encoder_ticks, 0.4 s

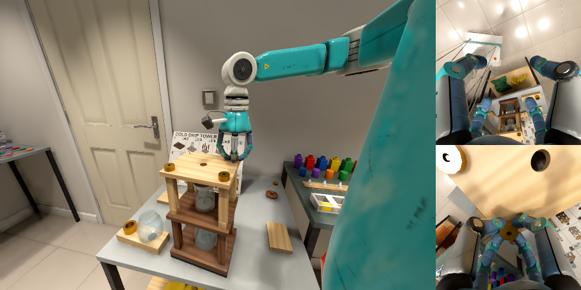R joints 39 87 -46 126 -95 81 -74, 340 -383 316, 1 0 -100, 55 -84 0, 18, tips 0 -14 123, 15 0 123, 0 18 123, -17 0 122. L joints 75 88 -41 129 -62 104 115, 307 320 527, 0 0 -100, 63 77 0, 77, tips 0 45 123, 45 0 123, 0 -46 123, -46 0 123. Torso joints 590. Base. Head -50 20. Camera 136 -71 485, 61 -72 -34, -77 -64 0
2492,3038,1521,3484,969,2972,1202,18,0,-14,123,15,0,123,0,18,123,-17,0,122,2902,3052,1578,3515,1337,3230,3354,77,0,45,123,45,0,123,0,-46,123,-46,0,123,590,0,0,2048,1480,2275

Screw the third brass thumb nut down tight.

2477,3032,1543,3484,967,2984,1822,4,0,16,99,-25,1,85,0,-24,85,24,1,84,2902,3052,1578,3516,1338,3230,3354,78,0,45,123,45,0,123,0,-46,123,-46,0,123,590,0,0,2048,1481,2275
